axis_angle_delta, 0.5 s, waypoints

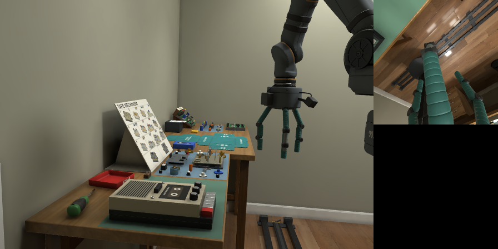R 248 -424 150, 0 0 -100, 2 -100 0, 115. Base. Camera 393 539 350, 15 -98 -13, -99 -15 3

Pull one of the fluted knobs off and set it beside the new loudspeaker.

position: 8.5 8.0 -1.6; rotation: -0.01 0.00 1.00 10.6; gripper: 4.9
